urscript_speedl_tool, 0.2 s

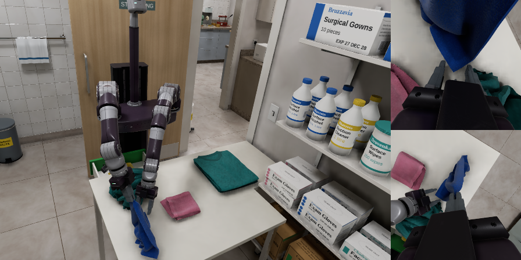R -183 799 821, 34 94 -11, -33 1 -94, 4. L -148 985 941, -9 93 -36, -97 0 25, 50. Base. Camera 1815, 5 48 87, 99 -10 0

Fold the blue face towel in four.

speedl(in_tool([0.000, 0.000, 0.000, 0.00, 0.00, 0.00]), a=5) # right
rq_move(253) # right
speedl(in_tool([-0.009, -0.003, 0.025, 0.00, 0.00, 0.00]), a=5) # left
rq_move(119) # left
set_base([0.000, 0.000, 0.00])
